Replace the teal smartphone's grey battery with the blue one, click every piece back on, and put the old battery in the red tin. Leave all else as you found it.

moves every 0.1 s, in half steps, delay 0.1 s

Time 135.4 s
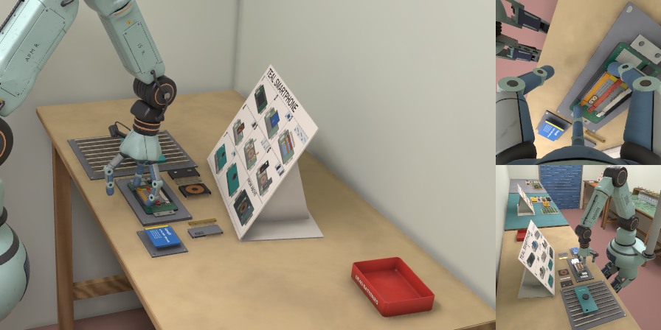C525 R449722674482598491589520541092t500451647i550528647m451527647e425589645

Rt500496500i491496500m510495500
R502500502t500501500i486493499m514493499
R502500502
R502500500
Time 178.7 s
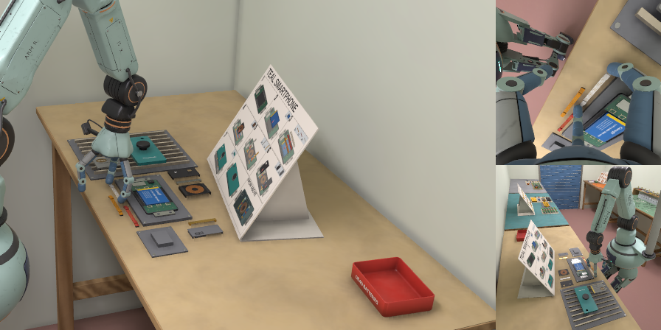C525 R432725682482598491589520541096t500445647i550527647m450527647e420589650

R502500502
hold
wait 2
R500494500
R500488500
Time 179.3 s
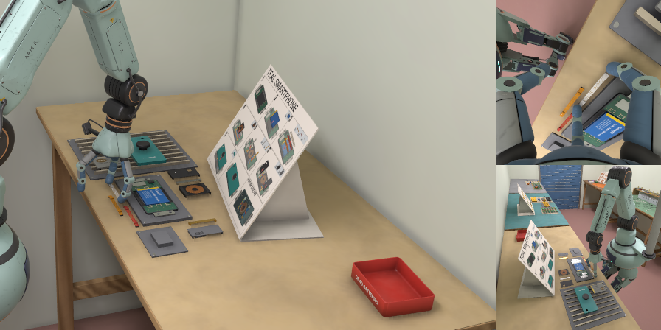C525 R432725682482598491589520541095t500445647i550526647m450526647e420589650

R500480500
R502474500
R514470498
R530470497
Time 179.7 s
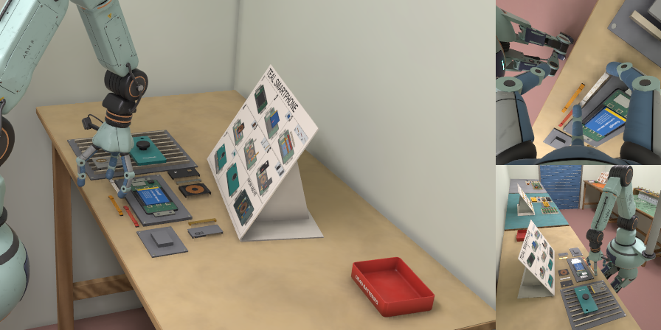C525 R433721682482598491589520541095t500445647i550526647m450526647e418587648

R552476493
R572486490500502500500
R578498490
R578506492
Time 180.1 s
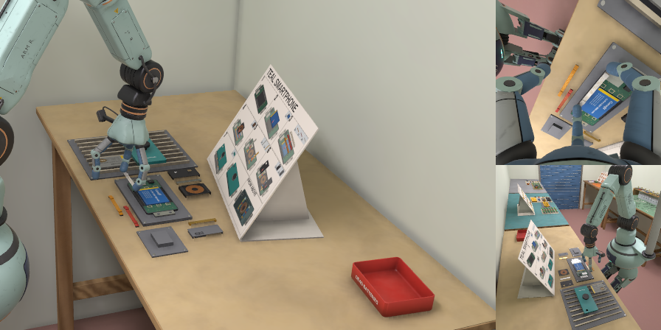C525 R443716681482598492589520541095t500445647i550526647m450526647e420586645

R568510492
R550514493
R530514497
R514512498
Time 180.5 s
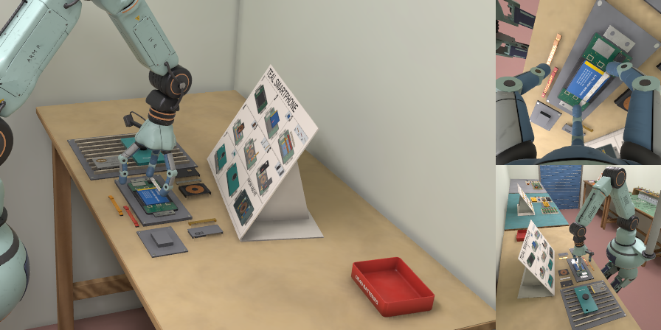C525 R458718679481598492589521541095t500445647i550526647m450526647e428591646

R506506500
hold
hold
hold
hold
